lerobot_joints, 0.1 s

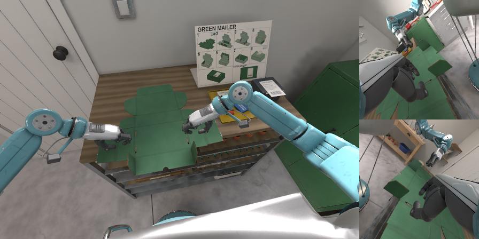R joints 35 41 -38 107 83 -72 -46, 405 -130 72, 0 14 -99, 7 99 14, 11, tips 18 29 106, 17 66 108, 6 43 74. L joints 33 43 -35 109 84 -72 -47, 403 147 75, 1 -14 -99, -9 99 -14, 11, tips 18 -28 106, 17 -65 108, 7 -44 74. Torso joints 357. Base. Camera 124 -15 546, 60 -12 -79, -20 -98 0
{"right_j1.pos": 35.3, "right_j2.pos": 40.9, "right_j3.pos": -37.9, "right_j4.pos": 107.3, "right_j5.pos": 83.1, "right_j6.pos": -72.1, "right_j7.pos": -46.2, "right_grip.pos": 11, "right_thumb_x.pos": 17.5, "right_thumb_y.pos": 28.5, "right_thumb_z.pos": 106.4, "right_index_x.pos": 17.4, "right_index_y.pos": 65.9, "right_index_z.pos": 108.2, "right_middle_x.pos": 6.5, "right_middle_y.pos": 43.2, "right_middle_z.pos": 74.1, "left_j1.pos": 32.8, "left_j2.pos": 43.2, "left_j3.pos": -34.8, "left_j4.pos": 108.6, "left_j5.pos": 84.3, "left_j6.pos": -72.0, "left_j7.pos": -47.1, "left_grip.pos": 12, "left_thumb_x.pos": 17.6, "left_thumb_y.pos": -28.4, "left_thumb_z.pos": 106.2, "left_index_x.pos": 17.4, "left_index_y.pos": -65.5, "left_index_z.pos": 108.3, "left_middle_x.pos": 6.6, "left_middle_y.pos": -43.9, "left_middle_z.pos": 73.9, "t1.pos": 357.2, "forward.pos": 0.0, "left.pos": 0.0, "turn_left.pos": 0.0}

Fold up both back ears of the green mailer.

{"right_j1.pos": 39.5, "right_j2.pos": 37.4, "right_j3.pos": -37.6, "right_j4.pos": 95.6, "right_j5.pos": 84.2, "right_j6.pos": -72.4, "right_j7.pos": -52.1, "right_grip.pos": 12, "right_thumb_x.pos": 17.5, "right_thumb_y.pos": 28.6, "right_thumb_z.pos": 106.4, "right_index_x.pos": 17.4, "right_index_y.pos": 66.4, "right_index_z.pos": 108.2, "right_middle_x.pos": 6.5, "right_middle_y.pos": 43.3, "right_middle_z.pos": 74.2, "left_j1.pos": 38.6, "left_j2.pos": 38.6, "left_j3.pos": -35.6, "left_j4.pos": 96.0, "left_j5.pos": 85.0, "left_j6.pos": -73.4, "left_j7.pos": -53.0, "left_grip.pos": 12, "left_thumb_x.pos": 17.6, "left_thumb_y.pos": -28.3, "left_thumb_z.pos": 106.2, "left_index_x.pos": 17.3, "left_index_y.pos": -65.4, "left_index_z.pos": 108.2, "left_middle_x.pos": 6.6, "left_middle_y.pos": -43.8, "left_middle_z.pos": 73.5, "t1.pos": 357.1, "forward.pos": 0.0, "left.pos": 0.0, "turn_left.pos": 0.0}
